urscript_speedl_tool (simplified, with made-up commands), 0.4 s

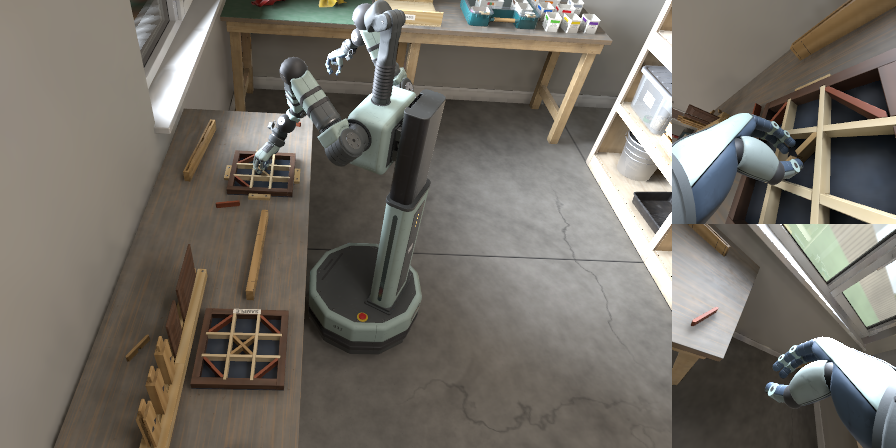R 63 1073 2053, 0 100 0, -89 0 45, 16, tips 13 25 104, 20 53 105, 5 54 105, -8 34 55. L -201 1243 1575, -6 100 -1, 71 5 70, 17, tips 12 -25 104, 20 -54 105, 5 -54 105, -8 -34 56. Base. Camera 1277, 5 69 72, 100 -7 0

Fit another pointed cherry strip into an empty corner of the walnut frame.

right: speedl(in_tool([0.067, 0.049, 0.053, -0.01, 0.00, -0.65]), a=5)
right: rq_move(203)
right: set_thumb([0.000, 0.000, 0.000])
right: set_index([0.000, 0.000, 0.000])
right: set_middle([0.000, 0.000, 0.000])
right: set_ring([0.000, 0.000, 0.000])
left: speedl(in_tool([0.000, -0.034, -0.088, -0.03, 0.00, 0.52]), a=5)
left: rq_move(201)
left: set_thumb([0.000, 0.000, 0.000])
left: set_index([0.000, 0.000, 0.000])
left: set_middle([0.000, 0.000, 0.000])
left: set_ring([0.000, 0.000, 0.000])
set_base([0.000, 0.000, 0.000])
